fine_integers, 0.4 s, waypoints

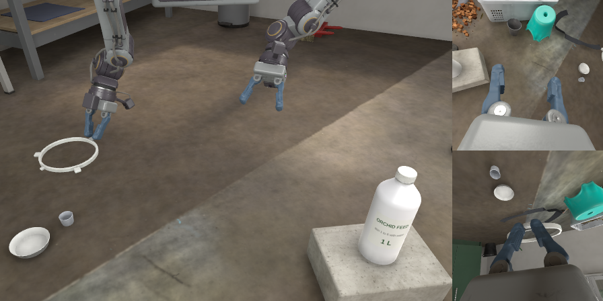R 279 -329 309, 45 -34 -83, 60 80 0, 11. L 388 82 423, 67 -41 -62, -53 -85 0, 72. Base. Camera 1105 -132 810, -80 15 -58, 17 98 1
27884,-32871,30902,8105,24368,-2530,1063,38791,8196,42292,25332,-7181,12227,7200,0,0,0

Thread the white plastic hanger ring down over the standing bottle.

35269,-34181,38402,5182,24978,-1540,2,38669,8211,42254,25380,-7195,12214,7200,8,7,-1
